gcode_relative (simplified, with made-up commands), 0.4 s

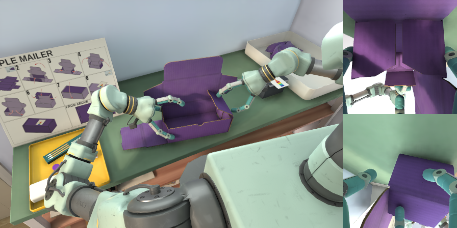R 502 -142 87, 20 67 -72, -91 40 12, 85, tips 0 -50 147, 43 25 147, -45 25 146. L 472 86 83, -2 -86 -50, 87 23 -44, 127, tips 0 77 146, 67 -39 146, -51 -30 147. Base. Camera -54 230 665, 67 -18 -73, -26 -97 0

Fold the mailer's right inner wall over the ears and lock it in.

T1 G91 G1 X-1.3 Y3.7 Z-2.2 A-1.3 B0.4 C-1.5 S75.5
T1 M100 (thumb) 0.0 5.5 0.0
T1 M100 (index) -4.3 -2.3 -0.1
T1 M100 (middle) 3.3 -2.7 0.0
T2 G91 G1 X0.0 Y0.0 Z0.0 A0.0 B0.0 C0.0 S112.0
